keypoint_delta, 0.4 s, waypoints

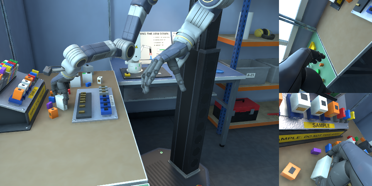R -330 401 818, 0 100 0, -79 0 62, 31, tips 15 15 125, 15 78 125, 6 44 73, -10 40 65, -21 39 59. L 82 241 585, 7 92 -38, 98 0 18, 96, tips 15 12 123, 21 -106 124, 4 -106 125, -13 -107 122, -28 -104 102. Base. Camera 1244, 1 40 91, 100 -3 0

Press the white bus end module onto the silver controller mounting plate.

R512447519489499513510499485t503539488i505463488m500500496r500500496l501501496 L500500500 B500500500
